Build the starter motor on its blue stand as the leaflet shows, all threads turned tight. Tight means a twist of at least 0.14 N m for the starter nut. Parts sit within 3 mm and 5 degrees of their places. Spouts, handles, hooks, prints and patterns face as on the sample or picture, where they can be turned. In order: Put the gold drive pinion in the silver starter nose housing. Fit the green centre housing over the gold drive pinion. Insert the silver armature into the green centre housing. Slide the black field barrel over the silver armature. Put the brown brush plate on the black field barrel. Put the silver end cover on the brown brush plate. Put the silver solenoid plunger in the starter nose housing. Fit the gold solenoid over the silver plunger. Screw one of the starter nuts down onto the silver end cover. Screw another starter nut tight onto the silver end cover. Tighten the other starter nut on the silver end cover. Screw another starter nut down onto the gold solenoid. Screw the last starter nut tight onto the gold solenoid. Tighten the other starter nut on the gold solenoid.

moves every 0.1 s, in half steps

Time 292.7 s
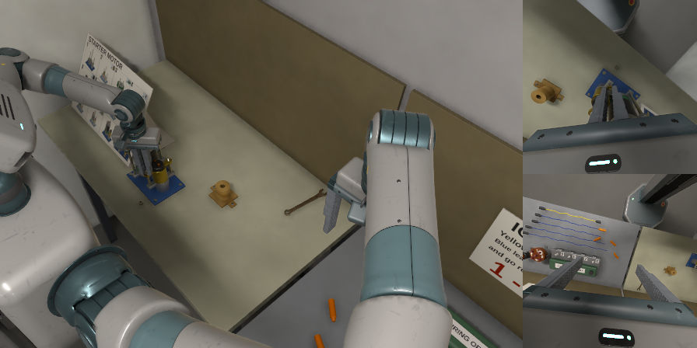C550 R543671350500600500428500569128e521610267 L411773482500600500401500516012e330692502

L498498499500654500500
L498498499500654500500
L498498499498654499500e506482506
L498498499498654499500
L496498498500654500500
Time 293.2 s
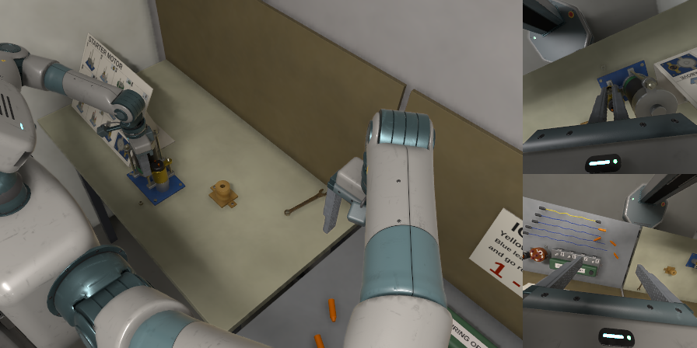C550 R543671350500600500428500569128e521610267 L411773482500600500461500592012e331688503

L496498498500654500500
L496498498500654500500e506482506
L496498498500654500500
L496498498500654500500
L496498498500654500500
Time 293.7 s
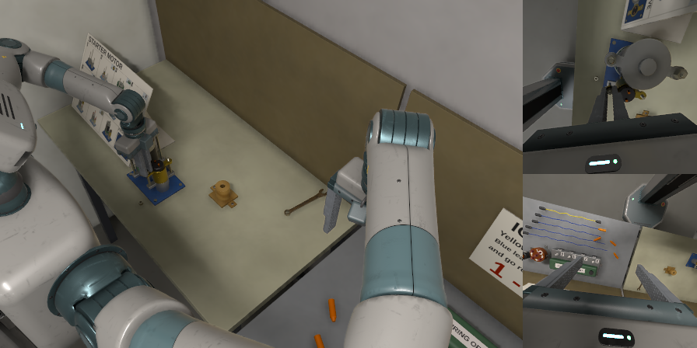C550 R543671350500600500428500569128e521609267 L411773482500600500549500587012e332686503

L496498498500654500500e509486505
L496498498500654500500
L496498498500654500500
L496498498500654500500e513482505
L496498498500654500500
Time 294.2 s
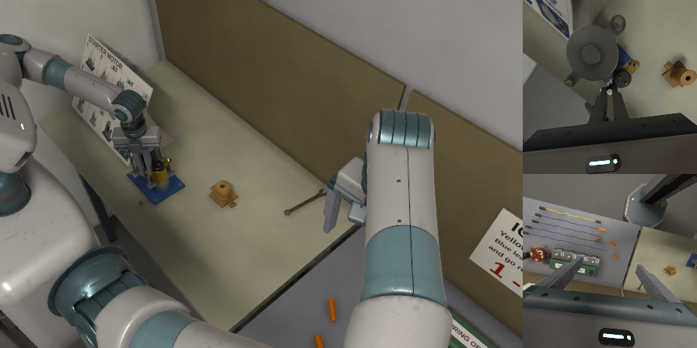C550 R543671350500600500428500569128e521610267 L411774482500600500600500496012e333683504

L496498498500654500500
L496498498500654500500
L496498498500654500500
L496498498500654500500e512482504
L498498499500646500500
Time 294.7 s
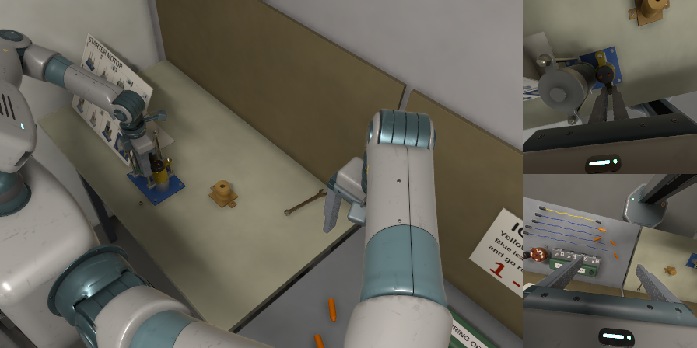C550 R543671350500600500428500569128e521610267 L411774482500600500550500413012e334680505

L498498499500610500500
hold
hold
hold
hold
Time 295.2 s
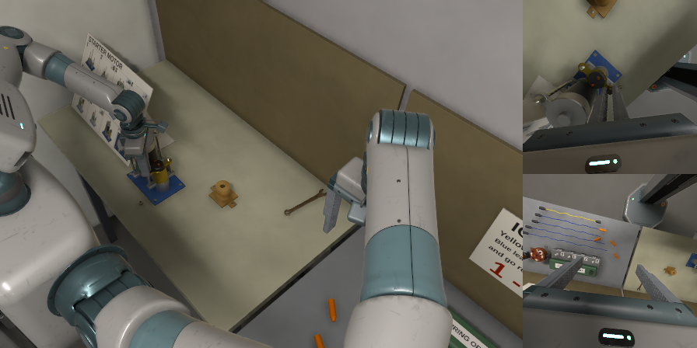C550 R543671350500600500428500569128e521610267 L411774482500600500505500400012e334678505

L496498498500502500500
hold
hold
L496490498500500500510
L496484498500492500505
L498482499500454500500
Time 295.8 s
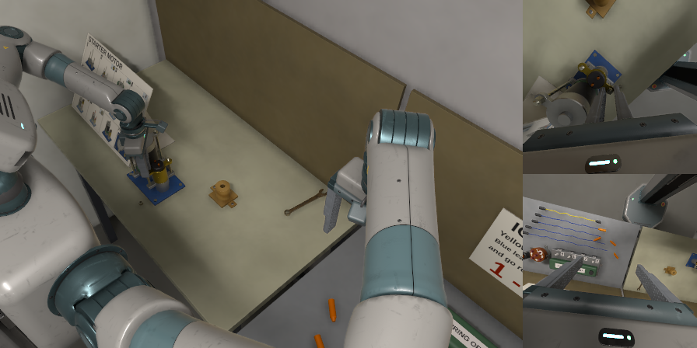C550 R543671350500600500428500569128e521610267 L411773482500600500504500400017e334678505

L498488499500412500500
L498494499500376500500
L500496500500358500500e498510499
L498498499500350500500
L498498499500346500500
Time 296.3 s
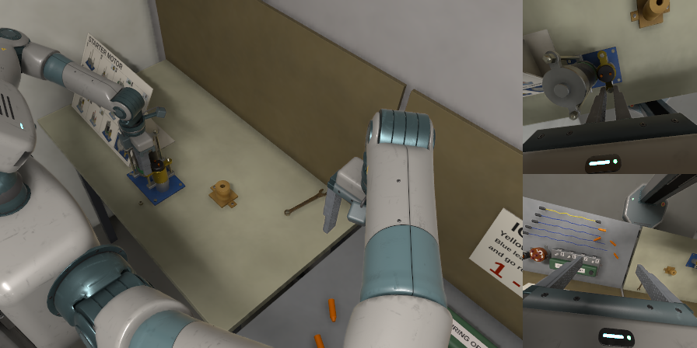C550 R543671350500600500428500569128e521609267 L411771482500600500569500427017e333679505

L497498496500346500500
L499498497500346500500
L499500497500346500500e501514498
L498500499500346500500
L498500499500346500500
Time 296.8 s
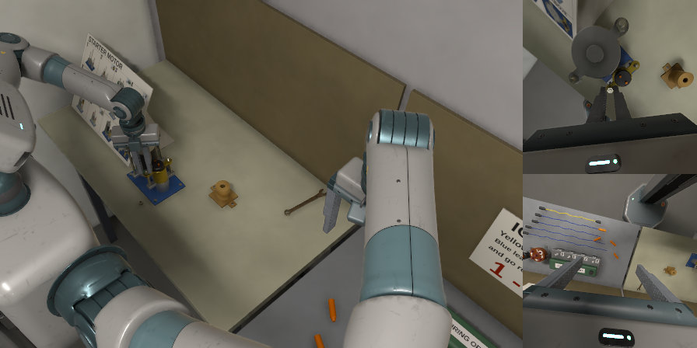C550 R543671350500600500428500569128e521610267 L411771482500600500598500520017e332682504

L498498499500346500500
L498498499500346500500e499512497
L498498499500346500500
L498498499500346500500
L498500499500346500500
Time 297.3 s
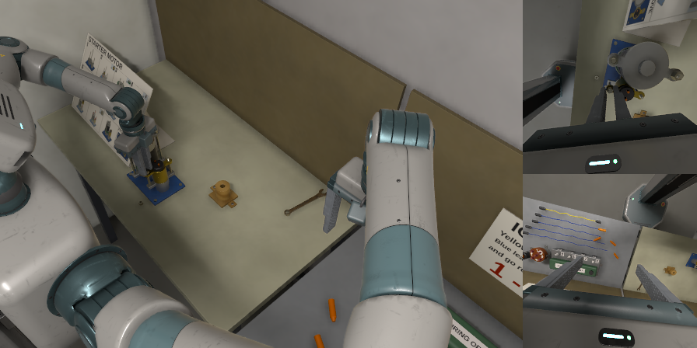C550 R543671350500600500428500569128e521609267 L411771482500600500536500593017e331685503

L498498499500346500500e499512497
L499498497500346500500
L499498497500346500500
L499498497500346500500
L498500499500346500500e499514497
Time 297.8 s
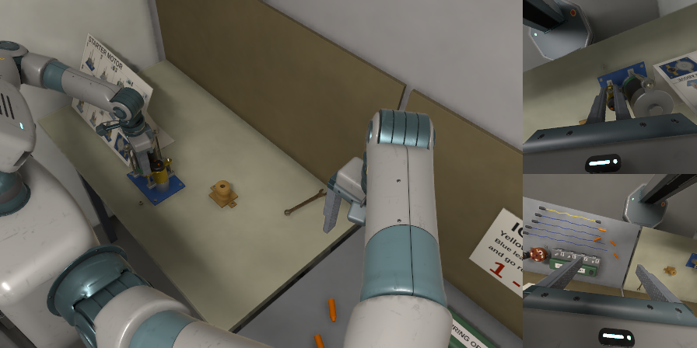C550 R543671350500600500428500569128e521609267 L411771482500600500440500580017e330688502

L498498499500346500500
L498500499500346500500
L498498499500346500500
L498500499500346500500e499514497
L498500499500354500500
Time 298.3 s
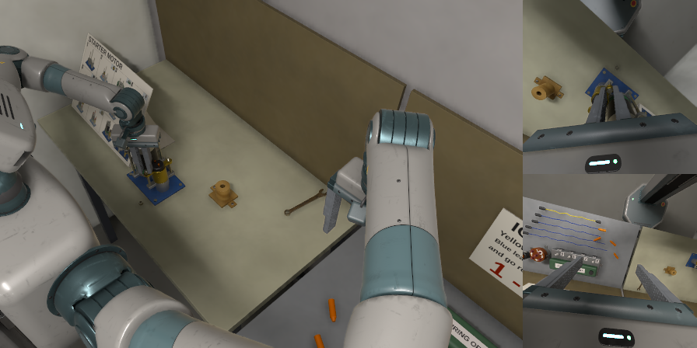C550 R543671350500600500428500569128e521609267 L411771482500600500400500492017e330691502

L498508499500392500500
L498514499500436500500
L498514499
hold
L498504499501496498500
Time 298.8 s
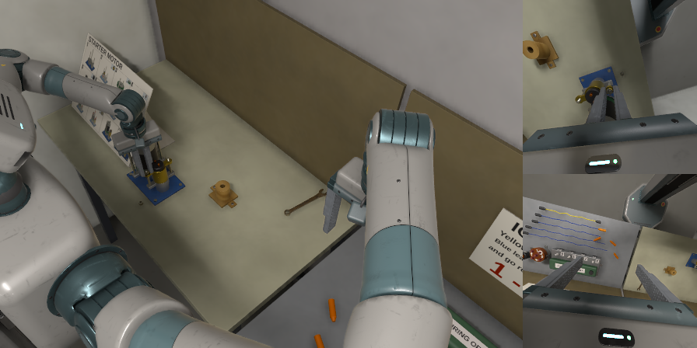C550 R543671350500600500428500569128e521609267 L411773482500600500415500448017e330693501

hold
hold
L499498497500500500500
L499498497500508500483
L499498497500546500500
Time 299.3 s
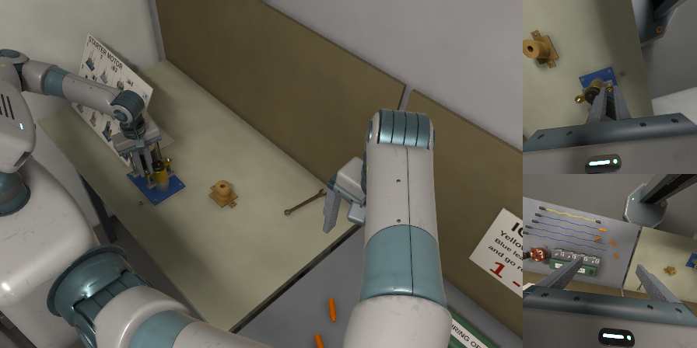C550 R543671350500600500428500569128e521609267 L411774482500600500415500447017e330693501

L498498499500588500500
L498498499500624500500e506484506
L498498499500644500500
L498498499500650500500
L498498499500654500500
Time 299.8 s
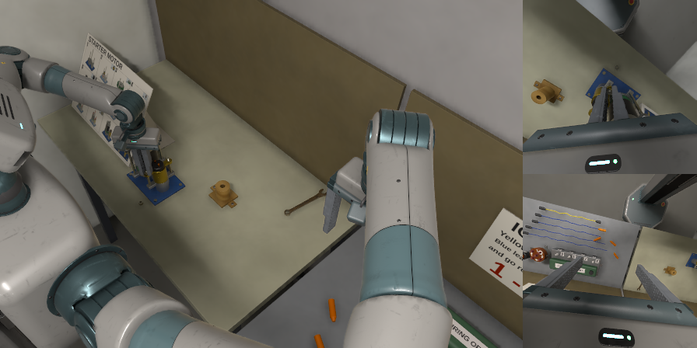C550 R543671350500600500428500569128e521609267 L411774482500600500401500517012e330691502

L498498499500654500500e508482506
L498498499500654500500
L498498499500654500500
L498498499500654500500
L499498497500654500500
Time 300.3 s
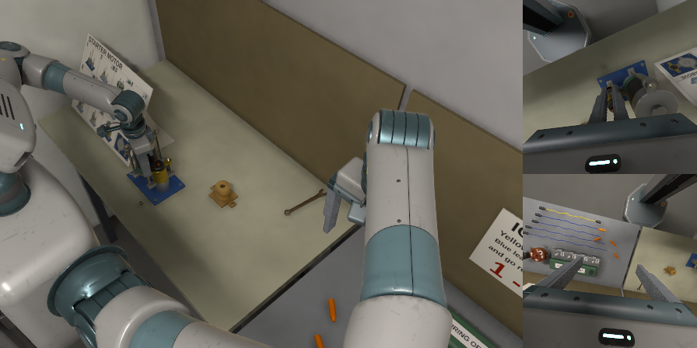C550 R543671350500600500428500569128e521610267 L411774482500600500462500592012e331688503

L499498497500654500500e511484506
L499498497500654500500
L499498497500654500500
L499498497500654500500
L499498497500654500500e511482506
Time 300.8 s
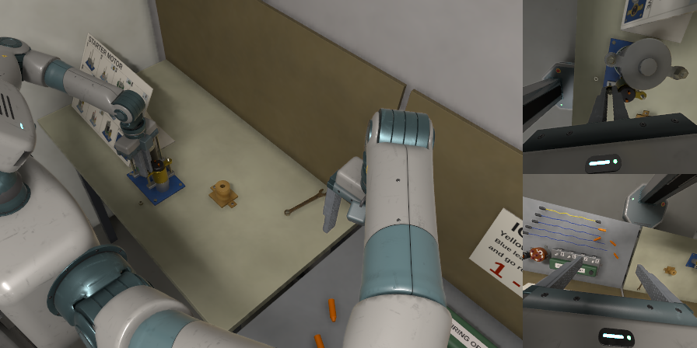C550 R543671350500600500428500569128e521609267 L411774482500600500557500582012e332685503

L499498497500654500500
L499498497500654500500
L497498496500654500500
L497498496500654500500
L497498496500656500500e509482505
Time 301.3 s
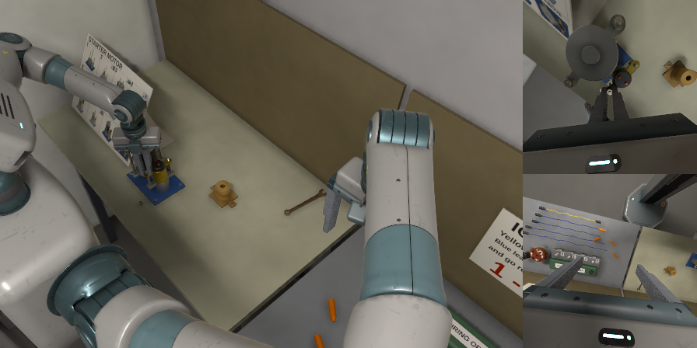C550 R543671350500600500428500569128e521609267 L411774482500600500600500495012e333682504

L497498496500656500500
L497498496500654500500
L497498496500654500500
L496498498500654500500e507484504
L496498498500648500500
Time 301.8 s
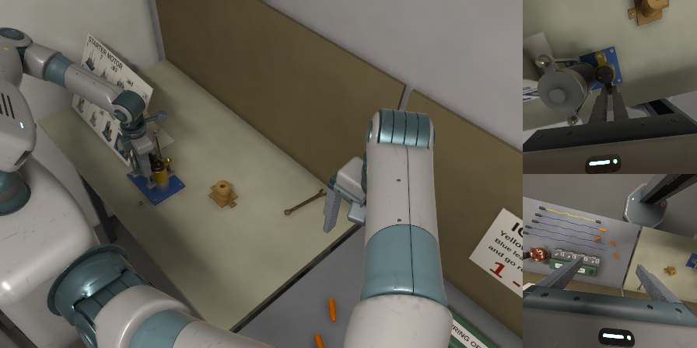C550 R543671350500600500428500569128e521609267 L411774482500600500549500413012e334679505

L496498498500610500500
L496498498500566500500
hold
hold
hold
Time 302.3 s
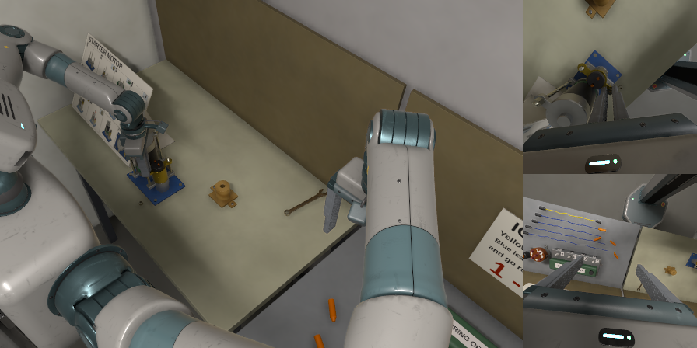C550 R543671350500600500428500569128e521610267 L411774482500600500503500400012e335678505

hold
L496488498500500500510
L496480498500492500505
L498478499500456500500
L498486499500412500500e500498500
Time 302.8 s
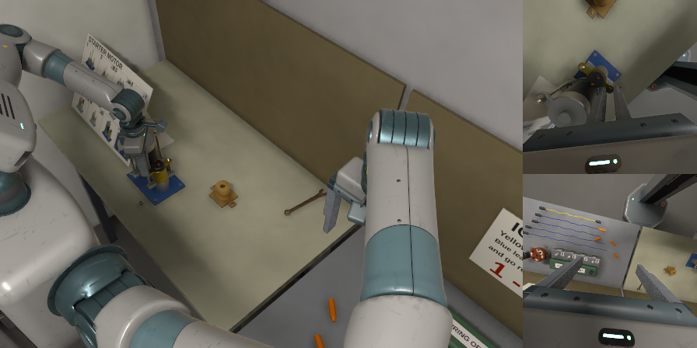C550 R543671350500600500428500569128e521609267 L411772482500600500507500400017e334677505

L500494500500378500500
L498498499500360500500
L498498499500354500500
L498498499500350500500
L498498499500350500500e501512498
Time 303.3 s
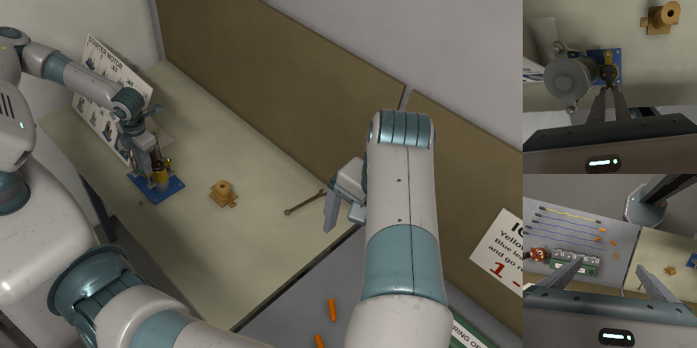C550 R543671350500600500428500569128e521609267 L411771482500600500574500432017e333679505

L498498499500350500500
L498498499500350500500
L499498497500350500500
L499500497500350500500
L499500497500350500500e499516497
